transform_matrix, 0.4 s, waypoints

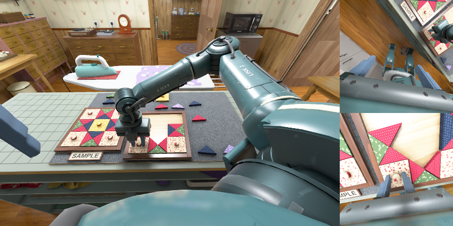R 402 -109 41, 0 1 -100, -57 -82 -1, 30. L 269 106 332, 0 0 -100, 0 -100 0, 110. Base. Head -35 43. Camera 97 -48 468, 60 -42 -68, -58 -82 0
right matrix: 0.822 -0.569 0.004 0.402 -0.569 -0.822 0.007 -0.109 0.000 -0.008 -1.000 0.041; gripper: 0.030
left matrix: 1.000 0.002 0.001 0.269 0.002 -1.000 -0.002 0.106 0.001 0.002 -1.000 0.332; gripper: 0.110
base: 0.000 0.000 0.000
head: -0.614 0.750

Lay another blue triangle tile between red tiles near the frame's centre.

right matrix: 0.822 -0.569 0.002 0.401 -0.569 -0.822 0.006 -0.110 -0.002 -0.007 -1.000 0.046; gripper: 0.033
head: -0.612 0.750
